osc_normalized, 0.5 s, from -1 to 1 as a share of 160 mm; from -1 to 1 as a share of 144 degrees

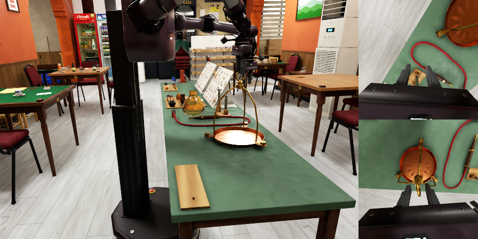R 457 33 341, -1 0 -100, -39 92 0, 34. L 516 323 242, 0 0 -100, -71 -70 1, 37. Base. Camera 381 -1182 492, -17 94 -31, 98 17 -3

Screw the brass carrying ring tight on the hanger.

[-0.018, -0.040, 0.194, 0.000, 0.000, 0.000, 0.35, 0.000, 0.000, 0.000, 0.000, 0.000, 0.000, 0.33, 0.000, 0.000, 0.000]
